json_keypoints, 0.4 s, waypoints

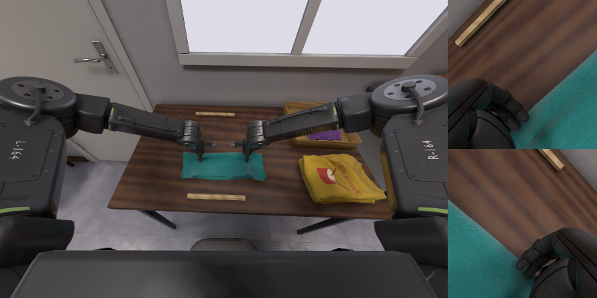R 481 -95 800, -26 0 -97, 97 0 -26, 40, tips 12 13 105, 18 67 106, 3 65 105, -11 64 103, -24 69 93. L 482 99 799, -26 1 -97, -97 -1 26, 40, tips 13 -13 104, 18 -66 105, 3 -64 105, -11 -67 103, -24 -69 92. Base. Head 0 54. Camera 128 0 1339, 59 0 -81, 0 -100 0
{"right": {"points": [512.3, -94.5, 915.8, 452.3, -94.6, 807.5, 510.7, -94.7, 792.0], "thumb": [12.3, 12.8, 104.6], "index": [17.7, 66.8, 105.6], "middle": [3.5, 64.9, 105.1], "ring": [-11.0, 64.0, 102.9], "little": [-23.6, 68.9, 92.9]}, "left": {"points": [512.9, 98.4, 915.1, 453.1, 98.7, 806.8, 510.9, 99.4, 791.4], "thumb": [13.0, -12.6, 104.4], "index": [17.6, -65.7, 105.3], "middle": [3.0, -64.3, 105.4], "ring": [-11.2, -67.0, 102.9], "little": [-23.9, -68.9, 92.2]}, "base": [0.0, 0.0, 0.000], "head": [0.002, 0.941]}

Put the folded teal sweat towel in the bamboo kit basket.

{"right": {"points": [539.6, -94.0, 953.8, 482.7, -94.3, 842.7, 549.9, -94.3, 829.4], "thumb": [12.1, 8.0, 104.4], "index": [17.8, 69.4, 104.9], "middle": [3.5, 69.2, 105.1], "ring": [-11.0, 70.0, 101.9], "little": [-22.6, 71.7, 91.5]}, "left": {"points": [540.9, 98.5, 953.1, 484.0, 98.8, 842.1, 551.1, 99.5, 828.8], "thumb": [13.0, -8.9, 104.1], "index": [17.9, -70.2, 105.2], "middle": [3.0, -69.7, 105.4], "ring": [-10.9, -69.2, 102.6], "little": [-23.5, -71.1, 91.6]}, "base": [0.0, -0.2, 0.000], "head": [0.004, 0.940]}
